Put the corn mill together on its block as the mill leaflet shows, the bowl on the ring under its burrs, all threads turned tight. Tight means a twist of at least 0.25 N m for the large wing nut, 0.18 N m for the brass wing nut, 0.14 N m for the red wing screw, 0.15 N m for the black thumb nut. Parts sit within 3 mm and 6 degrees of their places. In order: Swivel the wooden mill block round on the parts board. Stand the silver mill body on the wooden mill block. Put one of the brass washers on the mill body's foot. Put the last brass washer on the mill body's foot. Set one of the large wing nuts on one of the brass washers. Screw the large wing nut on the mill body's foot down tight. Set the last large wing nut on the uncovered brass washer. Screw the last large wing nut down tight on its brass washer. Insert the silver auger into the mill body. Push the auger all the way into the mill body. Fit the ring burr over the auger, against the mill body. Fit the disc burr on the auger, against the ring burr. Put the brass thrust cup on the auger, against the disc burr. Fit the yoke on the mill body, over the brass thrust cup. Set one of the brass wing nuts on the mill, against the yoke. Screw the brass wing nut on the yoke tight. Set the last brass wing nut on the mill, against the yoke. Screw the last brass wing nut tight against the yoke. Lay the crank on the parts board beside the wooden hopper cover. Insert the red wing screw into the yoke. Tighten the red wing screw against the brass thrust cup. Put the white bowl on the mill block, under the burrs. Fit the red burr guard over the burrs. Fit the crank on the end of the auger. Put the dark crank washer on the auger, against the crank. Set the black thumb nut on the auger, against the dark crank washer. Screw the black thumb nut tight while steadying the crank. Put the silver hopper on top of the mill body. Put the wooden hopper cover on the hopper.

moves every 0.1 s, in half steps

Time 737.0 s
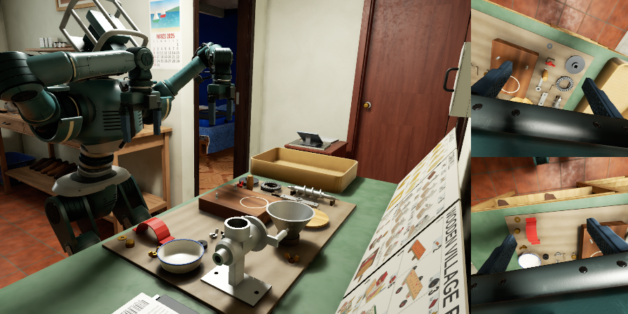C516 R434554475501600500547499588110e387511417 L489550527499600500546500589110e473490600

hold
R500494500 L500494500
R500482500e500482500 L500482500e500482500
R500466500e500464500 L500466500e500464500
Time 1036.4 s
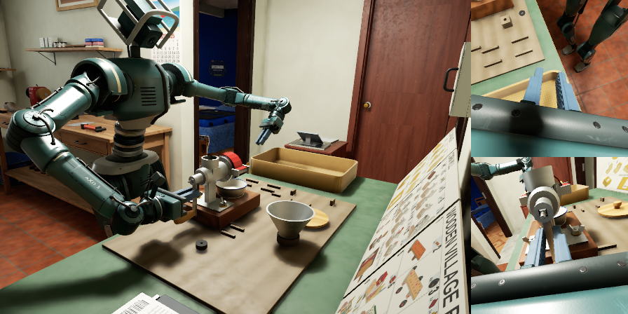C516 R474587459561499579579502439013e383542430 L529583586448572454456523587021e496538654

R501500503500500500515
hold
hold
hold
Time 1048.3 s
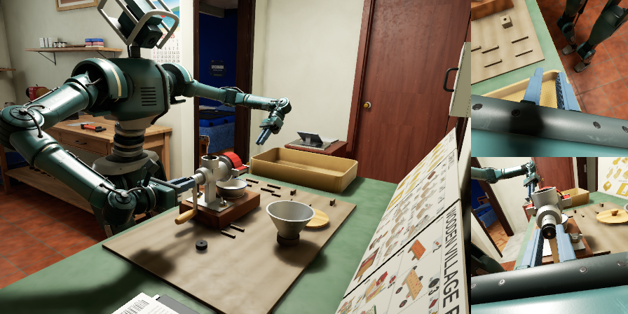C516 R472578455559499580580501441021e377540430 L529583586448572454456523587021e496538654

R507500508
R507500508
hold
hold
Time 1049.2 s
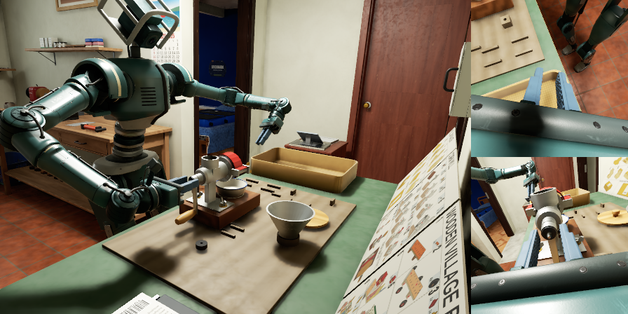C516 R473578456559499581581501441032e377541430 L529583586448572454456523587021e496538654

R495500493
R483500476
R474500464
R471500460
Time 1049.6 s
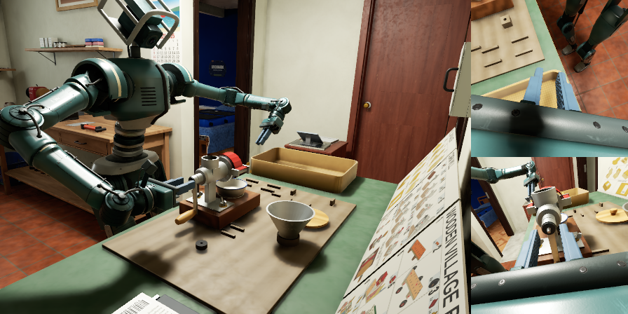C516 R470578452559499580580501441032e376540430 L529583586448572454456523587021e496538654

R477500470
R490500486
R499500497
hold
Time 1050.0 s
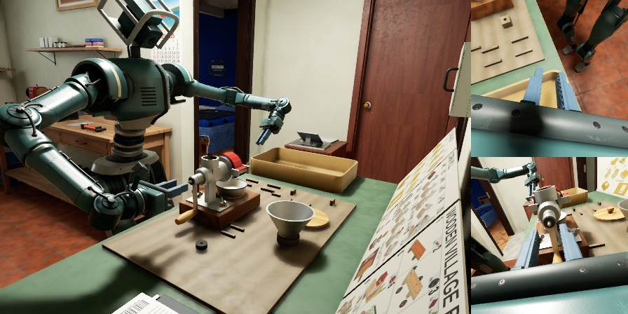C516 R467578448559499580580501441032e375539430 L529583586448572454456523587021e496538654

hold
R491504477491500504500
R486510459481500510505
R499518459465498520500
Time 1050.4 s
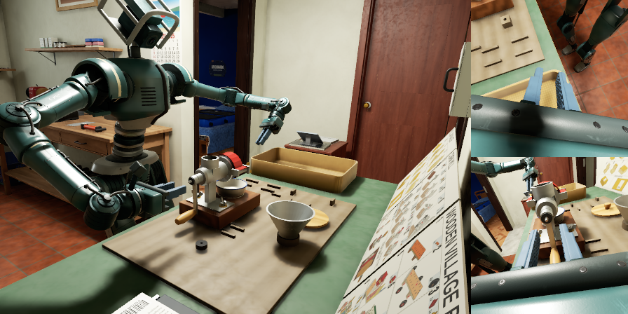C516 R465579444559506580580500441033e375538430 L529583586448572454456523587021e496538654

R518528473449498528507
R531530480443498531500
R532530478440496532503
R531528476442496533500
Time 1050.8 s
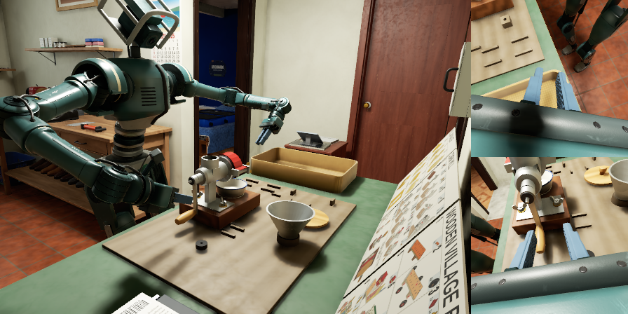C516 R470584440554542573582496443043e377534429 L529583586448572454456523587021e496538654

R529528475442496533503
R527526474442494533500
R526524473441492535500e559492495
R526524471443492536500e569492498
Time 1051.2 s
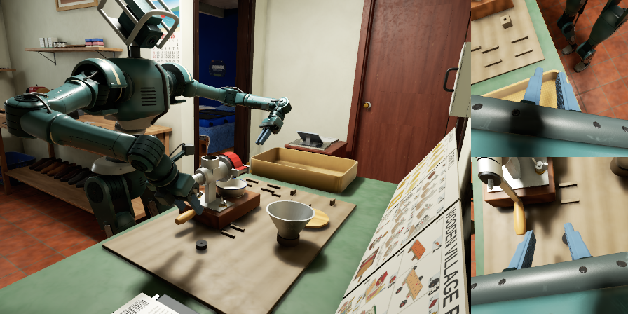C516 R476589435537579550585493449046e386533428 L529583586448572454456523587021e496538654

R525522470443494536500e574492500
R526522468443494536500e580496506
R523522469447492536500e582496511
R516534479462494525500
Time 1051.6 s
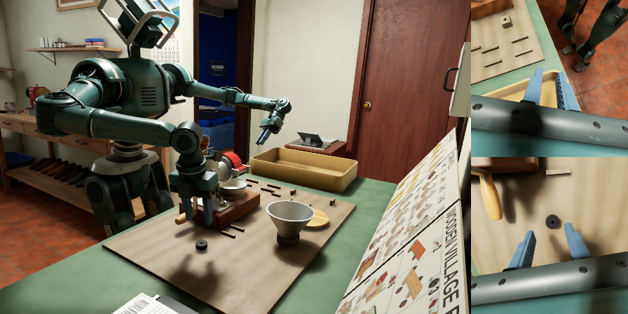C516 R482595428509599511590497456046e403531428 L529583586448572454456523587021e496538654

R508546489478496516500
R501538494
R501516498497500501500
hold
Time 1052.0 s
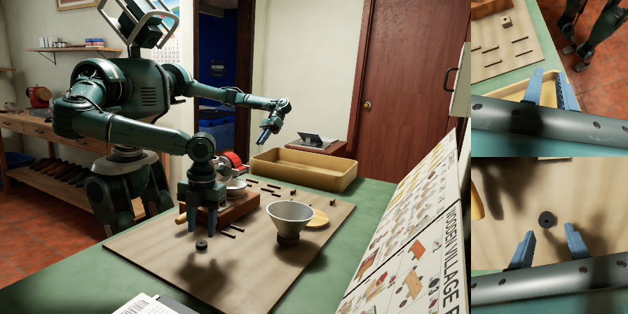C516 R483601426502600501590499457046e408533430 L529583586448572454456523587021e496538654

hold
R498520504
R498538508
R497544510
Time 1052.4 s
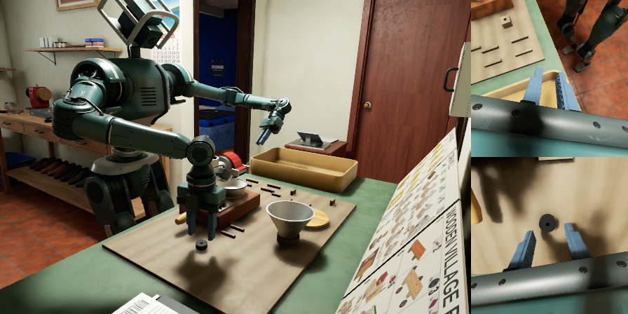C516 R483604427502600501590499457046e408535430 L529583586448572454456523587021e496538654

R499536506
R501530503
R500526500
R500516500
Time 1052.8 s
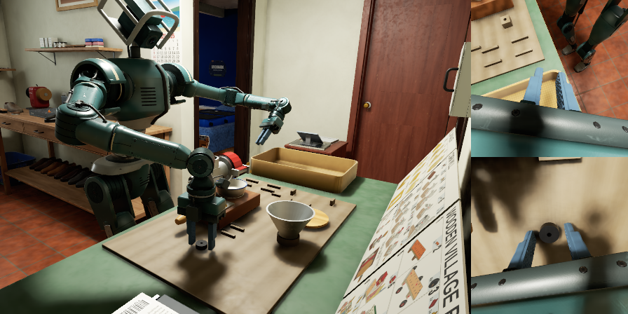C516 R483612428502600501590499457046e409537431 L529583586448572454456523587021e496538654

hold
hold
R500500500500500500495
hold
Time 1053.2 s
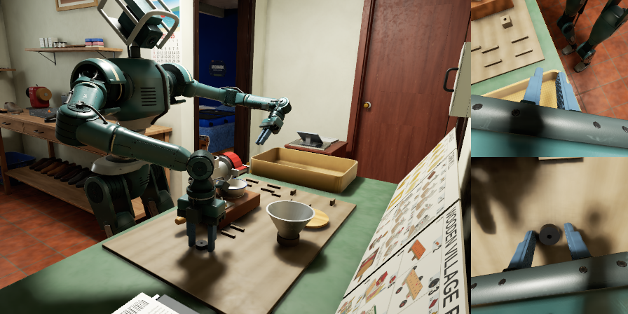C516 R483613428502600501590499457044e409538431 L529583586448572454456523587021e496538654

hold
R500500500500500500495
hold
R500500500500500500495
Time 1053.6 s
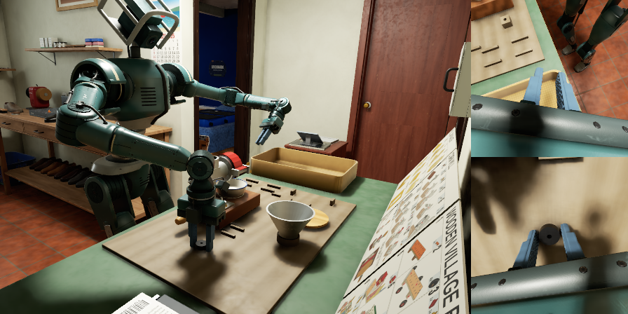C516 R483613428502600501590499457036e409538431 L529583586448572454456523587021e496538654

hold
R500500500500500500495
hold
hold
R500498500
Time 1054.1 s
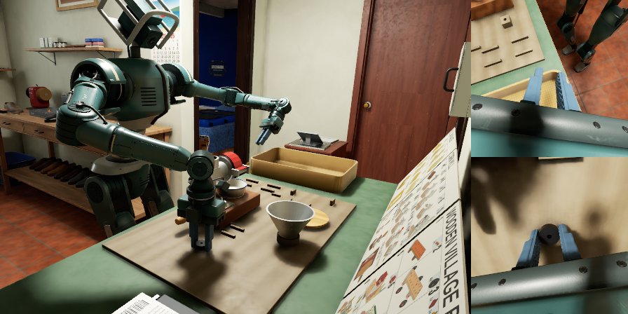C516 R483613428502600501590499457029e409538431 L529583586448572454456523587021e496538654

R500488500500500500495
R500476500
R500470500
R500470500
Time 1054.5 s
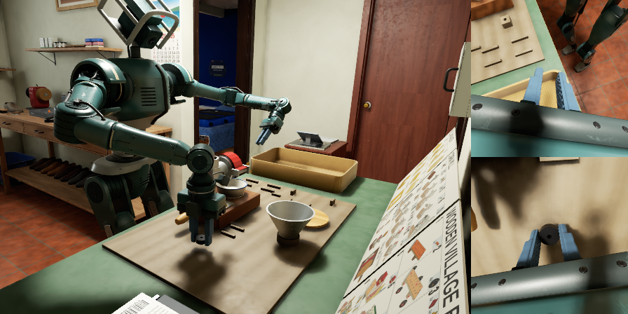C516 R483608428502600501590499457029e408536431 L529583586448572454456523587021e496538654

R500482500
R500494500
hold
hold
B500499496
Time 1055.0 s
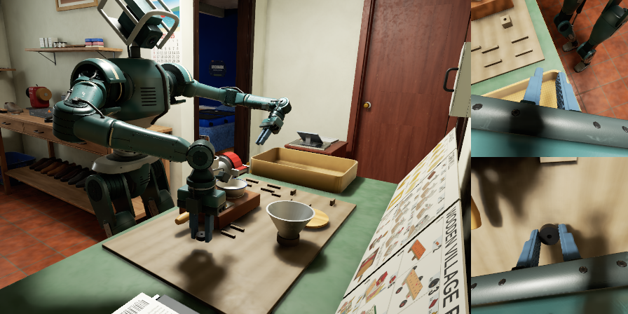C516 R483606428502600501590499457029e408535430 L529583586448572454456523587021e496538654

B500495484
B500491468
B499487452
B499483439
